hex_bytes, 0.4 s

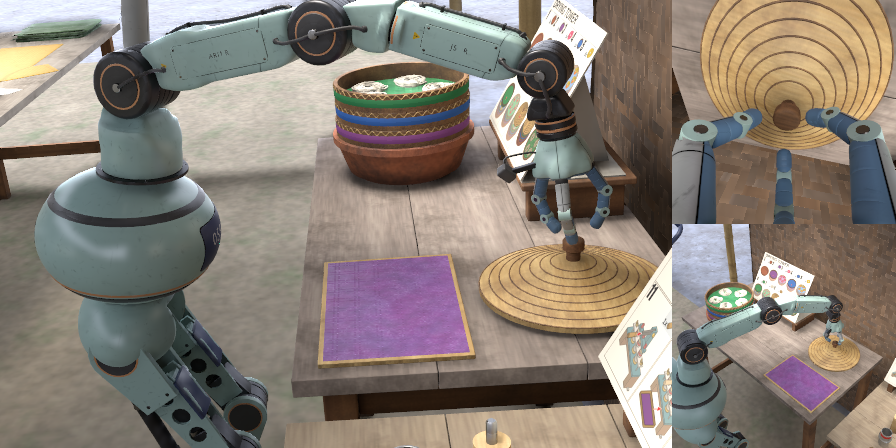R 322 576 1307, 17 98 -6, 32 1 95, 53, tips 0 -34 146, 30 17 147, -30 17 146. Base. Camera 690, -3 38 92, 100 8 0

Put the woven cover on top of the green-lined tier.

835803917800800800B418008538047CD7D38058307E77FE800800800
